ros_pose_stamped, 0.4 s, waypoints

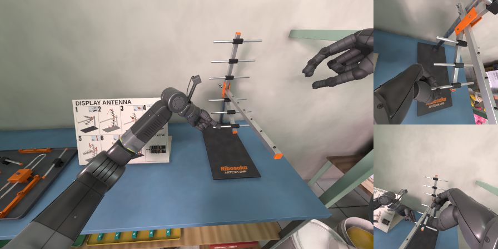R 487 -223 422, 26 64 -72, 86 18 47, 24, tips 15 28 124, 24 66 125, 6 66 125, -10 40 66, -22 39 59. L 604 -39 184, -13 -86 -50, -83 -18 53, 0, tips 15 -38 124, 16 -56 125, 6 -44 73, -10 -40 65, -21 -39 59. Base. Head 9 29. Camera 147 12 513, 80 13 -58, 15 -99 -2
right_pose: {position: {x: 0.4875, y: -0.2229, z: 0.4221}, orientation: {x: -0.526, y: -0.765, z: -0.362, w: 0.081}}
right_gripper: {position: 0.0236}
right_thumb: {thumb_x: 0.0149, thumb_y: 0.0275, thumb_z: 0.1245}
right_index: {index_x: 0.0237, index_y: 0.0662, index_z: 0.1254}
right_middle: {middle_x: 0.0062, middle_y: 0.0660, middle_z: 0.1253}
right_ring: {ring_x: -0.0099, ring_y: 0.0402, ring_z: 0.0658}
right_little: {little_x: -0.0216, little_y: 0.0389, little_z: 0.0590}
left_pose: {position: {x: 0.6037, y: -0.0387, z: 0.1843}, orientation: {x: 0.745, y: -0.440, z: 0.185, w: 0.465}}
left_gripper: {position: 0.0000}
left_thumb: {thumb_x: 0.0153, thumb_y: -0.0381, thumb_z: 0.1235}
left_index: {index_x: 0.0161, index_y: -0.0562, index_z: 0.1246}
left_middle: {middle_x: 0.0064, middle_y: -0.0441, middle_z: 0.0731}
left_ring: {ring_x: -0.0098, ring_y: -0.0400, ring_z: 0.0650}
left_little: {little_x: -0.0210, little_y: -0.0394, little_z: 0.0586}
base: {forward: 0.0000, left: 0.0000, turn_left: 0.000}
head: {pan: 0.151, tilt: 0.498}

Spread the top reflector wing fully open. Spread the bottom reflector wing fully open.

right_pose: {position: {x: 0.4874, y: -0.2229, z: 0.4221}, orientation: {x: -0.526, y: -0.765, z: -0.362, w: 0.081}}
right_thumb: {thumb_x: 0.0151, thumb_y: 0.0271, thumb_z: 0.1242}
right_middle: {middle_x: 0.0062, middle_y: 0.0658, middle_z: 0.1252}
right_ring: {ring_x: -0.0099, ring_y: 0.0404, ring_z: 0.0651}
right_little: {little_x: -0.0214, little_y: 0.0392, little_z: 0.0587}
left_pose: {position: {x: 0.6145, y: -0.0358, z: 0.1601}, orientation: {x: 0.740, y: -0.465, z: 0.211, w: 0.437}}
left_gripper: {position: 0.0003}
left_thumb: {thumb_x: 0.0182, thumb_y: -0.0615, thumb_z: 0.1137}
left_index: {index_x: 0.0206, index_y: -0.0338, index_z: 0.1146}
left_middle: {middle_x: 0.0065, middle_y: -0.0442, middle_z: 0.0690}
left_ring: {ring_x: -0.0097, ring_y: -0.0399, ring_z: 0.0600}
left_little: {little_x: -0.0209, little_y: -0.0394, little_z: 0.0548}
head: {pan: 0.149, tilt: 0.497}
